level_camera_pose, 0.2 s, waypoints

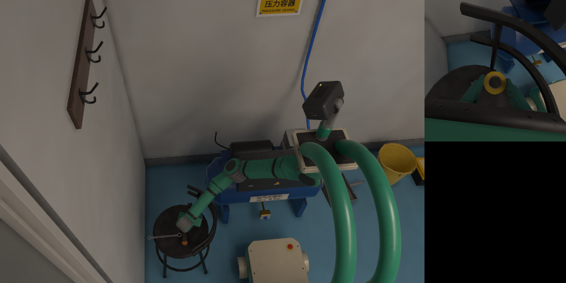R -63 1994 873, 17 82 54, 95 0 -30, 61. Camera 2543, 2 82 58, 100 -2 0
R484999468517582554595500470061

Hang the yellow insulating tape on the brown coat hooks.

R484997468518582555595500469051
